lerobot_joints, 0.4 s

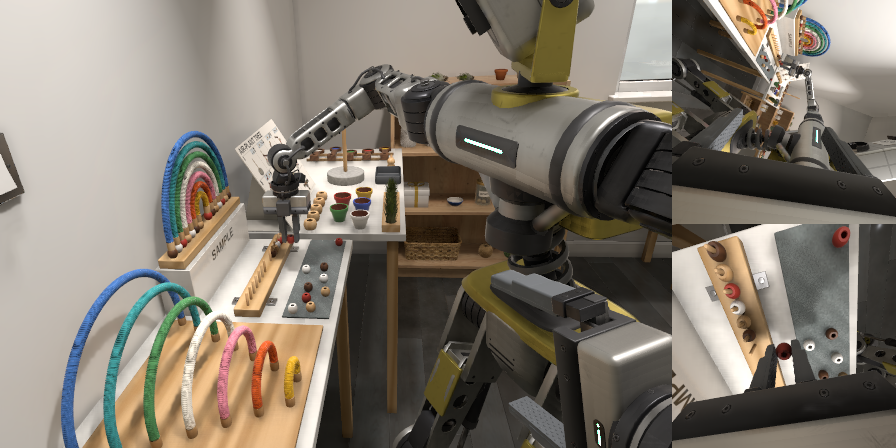R joints 76 104 -106 101 -92 61 -65, 245 -547 87, 0 1 -100, -88 48 1, 21. L joints 118 108 -123 125 -25 76 -172, 249 233 329, -9 -96 -25, 6 -26 96, 110. Torso joints 438. Base. Camera 488 456 587, -31 -85 -42, -93 37 -5
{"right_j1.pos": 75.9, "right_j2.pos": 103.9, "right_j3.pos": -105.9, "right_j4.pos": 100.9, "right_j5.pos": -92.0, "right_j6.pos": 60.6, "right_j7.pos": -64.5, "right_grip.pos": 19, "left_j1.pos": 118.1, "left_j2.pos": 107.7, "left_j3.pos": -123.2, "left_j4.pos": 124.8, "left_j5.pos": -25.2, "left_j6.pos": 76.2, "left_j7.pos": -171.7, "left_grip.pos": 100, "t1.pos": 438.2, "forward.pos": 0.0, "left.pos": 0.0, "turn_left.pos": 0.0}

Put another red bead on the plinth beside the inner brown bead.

{"right_j1.pos": 75.4, "right_j2.pos": 93.3, "right_j3.pos": -104.8, "right_j4.pos": 88.0, "right_j5.pos": -87.9, "right_j6.pos": 60.7, "right_j7.pos": -67.5, "right_grip.pos": 13, "left_j1.pos": 118.1, "left_j2.pos": 107.8, "left_j3.pos": -123.2, "left_j4.pos": 124.8, "left_j5.pos": -25.2, "left_j6.pos": 76.2, "left_j7.pos": -171.7, "left_grip.pos": 100, "t1.pos": 438.3, "forward.pos": -0.2, "left.pos": 0.1, "turn_left.pos": 0.0}
